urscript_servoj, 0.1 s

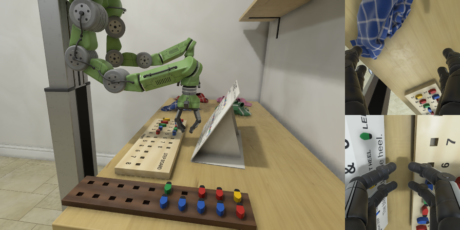R joints 7 -16 64 60 128 138 -50, 478 -247 78, -1 1 -100, -99 17 1, 18, tips 19 -17 146, 18 17 146, -18 17 146, -18 -17 146. L joints 15 -4 79 39 117 152 -121, 520 312 188, 0 0 -100, 73 -68 0, 126, tips 18 74 147, 18 -74 147, -18 -74 147, -18 74 147. Torso joints 717. Base. Camera 406 -1120 379, 1 96 -27, 100 0 1
servoj([0.1284, -0.2868, 1.1109, 1.0487, 2.2288, 2.4111, -0.8745]) # right
rq_move(219) # right
set_thumb([0.019, -0.017, 0.146]) # right
set_index([0.018, 0.017, 0.146]) # right
set_middle([-0.018, 0.017, 0.146]) # right
set_ring([-0.018, -0.017, 0.146]) # right
servoj([0.2573, -0.0761, 1.3869, 0.6886, 2.0393, 2.6514, -2.1147]) # left
rq_move(0) # left
set_thumb([0.018, 0.074, 0.147]) # left
set_index([0.018, -0.074, 0.147]) # left
set_middle([-0.018, -0.074, 0.147]) # left
set_ring([-0.018, 0.074, 0.147]) # left
set_torso([0.717])
set_base([0.000, 0.000, 0.0000])

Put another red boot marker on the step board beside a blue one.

servoj([0.1937, -0.0718, 1.0004, 0.9141, 2.2786, 2.3350, -0.8873]) # right
servoj([0.2573, -0.0757, 1.3876, 0.6870, 2.0384, 2.6523, -2.1155]) # left
set_base([0.000, 0.000, 0.0001])
